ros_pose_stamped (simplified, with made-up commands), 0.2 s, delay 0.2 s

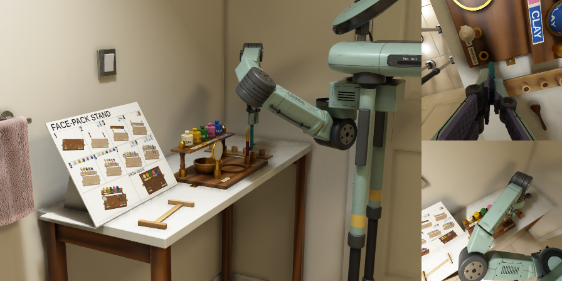R 548 -54 967, 0 0 -100, 96 -27 0, 3. Base. Camera -208 1742 1324, 45 -87 -22, -89 -46 0
pose: {position: {x: 0.5484, y: -0.0542, z: 0.9673}, orientation: {x: -0.798, y: -0.603, z: 0.001, w: 0.001}}
gripper: {position: 0.0028}
base: {forward: 0.0000, left: 0.0000, turn_left: 0.000}

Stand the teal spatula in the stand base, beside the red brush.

pose: {position: {x: 0.5368, y: -0.0356, z: 0.9647}, orientation: {x: -0.720, y: -0.694, z: -0.001, w: -0.001}}
gripper: {position: 0.0000}
base: {forward: -0.0001, left: 0.0002, turn_left: 0.000}
